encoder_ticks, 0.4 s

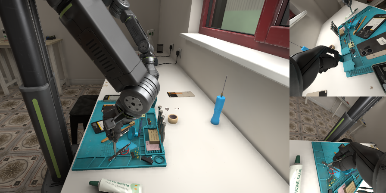R joints 16 73 -71 66 -54 64 26, 208 -485 856, 0 1 -100, -49 87 1, 3, tips 13 31 105, 20 46 105, 6 48 106, -8 34 52, -18 34 47. L joints 58 -2 -120 53 114 -18 -45, 421 -120 842, -6 0 -100, -13 99 1, 0, tips 28 -65 79, 24 -89 104, 5 -33 54, -8 -32 49, -18 -31 46. Torso joints 925. Base. Camera 189 -866 1180, 24 86 -45, 96 -26 2
2226,2873,1240,2793,1430,2782,2346,3,13,31,105,20,46,105,6,48,106,-8,34,52,-18,34,47,2710,2022,683,2648,3344,1840,1532,0,28,-65,79,24,-89,104,5,-33,54,-8,-32,49,-18,-31,46,925,0,0,2048

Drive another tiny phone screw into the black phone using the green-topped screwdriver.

2276,2938,1226,2997,1277,2796,2403,0,13,36,103,20,45,105,5,44,104,-8,34,52,-18,34,47,2710,2022,683,2648,3344,1839,1532,0,28,-65,79,24,-92,102,5,-33,54,-8,-32,49,-18,-31,46,925,0,0,2048
